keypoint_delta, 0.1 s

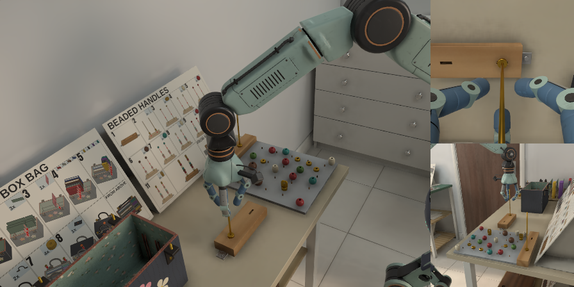R -40 671 727, 1 100 0, -91 1 -42, 30, tips 0 -23 147, 20 11 147, -20 12 146. Base. Camera 1610, -6 56 83, 99 10 0

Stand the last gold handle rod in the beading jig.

R500451501505500502496500498t500500500i500500500m500500500 B500500500
